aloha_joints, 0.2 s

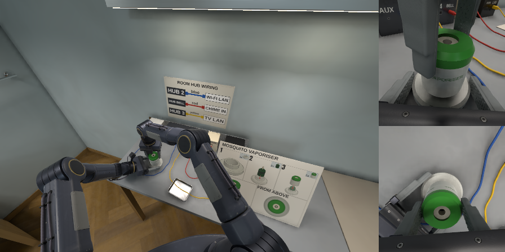R joints -20 78 9 43 -30 71 -128, 614 53 77, 0 -1 -100, -28 -96 0, 59. L joints 13 74 -1 72 71 54 36, 612 55 17, 28 -89 -37, -95 -30 0, 87. Torso joints 546. Base. Camera 57 -20 768, 73 -19 -66, -25 -97 0
[0.221, 1.293, -0.018, 1.254, 1.240, 0.935, 0.628, 0.79, -0.355, 1.355, 0.166, 0.745, -0.521, 1.235, -2.238, 0.54, 0.546, 0.000, 0.000, 0.000]

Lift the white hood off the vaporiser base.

[0.220, 1.293, -0.019, 1.253, 1.239, 0.933, 0.627, 0.70, -0.331, 1.362, 0.239, 0.732, -0.589, 1.264, -2.701, 0.45, 0.546, 0.000, 0.000, 0.000]
